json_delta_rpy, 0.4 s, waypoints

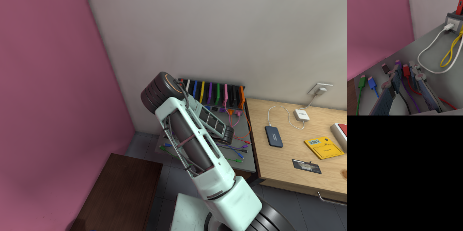R 443 236 40, 31 76 -57, 93 -37 1, 23. Base. Camera -5 154 697, 63 16 -76, 24 -97 0

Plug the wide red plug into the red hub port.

{"arm": {"position": {"x": 8.3, "y": -1.9, "z": -20.2}, "rotation": {"roll": -0.1, "pitch": 0.4, "yaw": 0.5}}, "base": {"forward": -0.1, "left": 0.0, "turn_left": 0.0}}
